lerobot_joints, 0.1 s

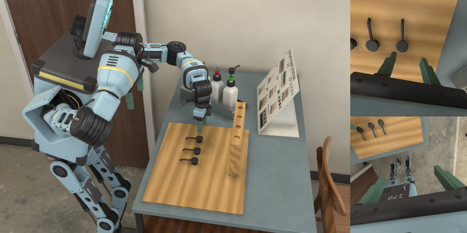R joints 133 41 -68 113 127 -115 85, 318 -181 433, 0 0 -100, 0 -100 0, 110. L joints 98 27 -90 89 -97 87 52, 511 120 88, 0 0 -100, 16 99 0, 54. Torso joints 481. Base. Camera 716 -1235 1172, -19 78 -60, 98 21 -4
{"right_j1.pos": 132.9, "right_j2.pos": 40.8, "right_j3.pos": -68.4, "right_j4.pos": 112.7, "right_j5.pos": 127.4, "right_j6.pos": -115.1, "right_j7.pos": 84.7, "right_grip.pos": 100, "left_j1.pos": 97.8, "left_j2.pos": 26.8, "left_j3.pos": -89.6, "left_j4.pos": 88.6, "left_j5.pos": -97.4, "left_j6.pos": 86.5, "left_j7.pos": 52.5, "left_grip.pos": 49, "t1.pos": 481.2, "forward.pos": 0.0, "left.pos": 0.0, "turn_left.pos": 0.0}

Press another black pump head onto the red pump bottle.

{"right_j1.pos": 132.9, "right_j2.pos": 40.7, "right_j3.pos": -68.5, "right_j4.pos": 112.7, "right_j5.pos": 127.4, "right_j6.pos": -115.1, "right_j7.pos": 84.7, "right_grip.pos": 100, "left_j1.pos": 96.1, "left_j2.pos": 25.0, "left_j3.pos": -90.0, "left_j4.pos": 88.7, "left_j5.pos": -99.1, "left_j6.pos": 85.6, "left_j7.pos": 62.0, "left_grip.pos": 49, "t1.pos": 481.2, "forward.pos": 0.0, "left.pos": -0.1, "turn_left.pos": 0.0}
